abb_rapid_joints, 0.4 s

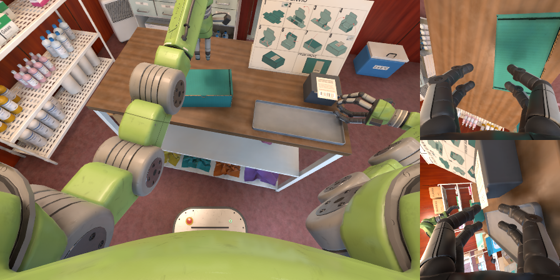R joints 59 40 35 5 115 -132 122, 530 -512 79, 60 72 -34, -22 -26 -94, 29, tips 19 -23 146, 18 23 146, -18 23 146, -18 -23 147. L joints -17 54 40 22 40 -126 60, 715 24 190, 25 1 -97, -97 0 -25, 60, tips 19 38 147, 18 -38 147, -18 -38 146, -18 38 147. Torso joints 624. Base. Head 0 63. Camera 98 -3 630, 45 0 -89, 0 -100 0
T_ROB_R: MoveAbsJ [59.1,40.5,34.5,5.2,114.6,-131.6,121.9], vmax, fine, tool0;
T_ROB_R: g_MoveTo 29.5;
T_ROB_R: Set_thumb [18.8,-22.9,146.4];
T_ROB_R: Set_index [18.4,22.6,146.4];
T_ROB_R: Set_middle [-18.4,23.2,146.4];
T_ROB_R: Set_ring [-18.4,-22.9,146.9];
T_ROB_L: MoveAbsJ [-16.9,54.0,39.6,21.6,39.7,-125.9,59.9], vmax, fine, tool0;
T_ROB_L: g_MoveTo 59.6;
T_ROB_L: Set_thumb [18.7,37.9,146.8];
T_ROB_L: Set_index [18.4,-37.7,146.8];
T_ROB_L: Set_middle [-18.4,-37.5,146.3];
T_ROB_L: Set_ring [-18.4,37.5,146.9];
Set_torso [624.0];
Set_base [0.0,0.0,0.0];
Set_head [0.0,62.9];

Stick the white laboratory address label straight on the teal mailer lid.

T_ROB_R: MoveAbsJ [56.6,38.0,36.7,6.2,113.9,-128.8,121.3], vmax, fine, tool0;
T_ROB_R: g_MoveTo 14.3;
T_ROB_R: Set_thumb [18.8,-14.9,145.4];
T_ROB_R: Set_index [18.4,13.0,144.4];
T_ROB_R: Set_middle [-18.4,13.7,144.4];
T_ROB_R: Set_ring [-18.4,-11.7,144.9];
T_ROB_L: g_MoveTo 59.9;
T_ROB_L: Set_thumb [18.7,38.0,146.8];
T_ROB_L: Set_index [18.4,-37.2,146.1];
T_ROB_L: Set_middle [-18.4,-37.1,146.5];
T_ROB_L: Set_ring [-18.4,37.8,146.9];
Set_base [0.1,0.1,0.0];
